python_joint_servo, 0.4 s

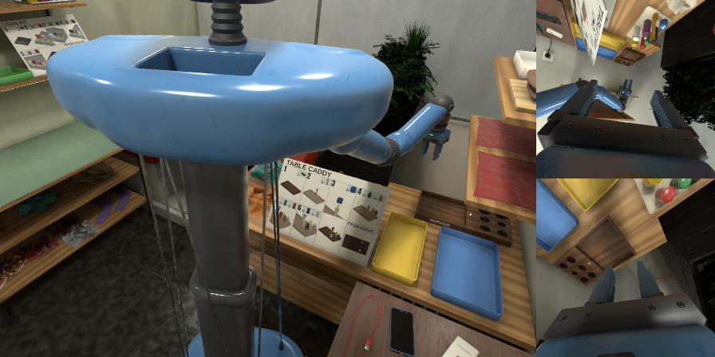R joints 44 53 61 0 -102 0, 556 -675 289, 15 -14 -98, 69 72 0, 40. L joints -14 31 109 60 -106 -41, 511 -86 411, -3 -85 -53, 100 -4 0, 94. Torso joints 818. Base. Camera -658 -193 915, 82 12 -56, 16 -99 2
right.servo_j([0.768, 0.919, 1.071, 0.000, -1.783, -0.004])
right.gripper.move(0.040)
left.servo_j([-0.252, 0.540, 1.899, 1.045, -1.858, -0.723])
left.gripper.move(0.094)
torso.move(0.818)
base.move(0.000, 0.000, 0.000)

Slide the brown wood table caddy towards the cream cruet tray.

right.servo_j([0.769, 0.916, 1.081, 0.000, -1.789, -0.005])
left.servo_j([-0.251, 0.538, 1.905, 1.046, -1.859, -0.720])
base.move(0.055, -0.026, 0.001)
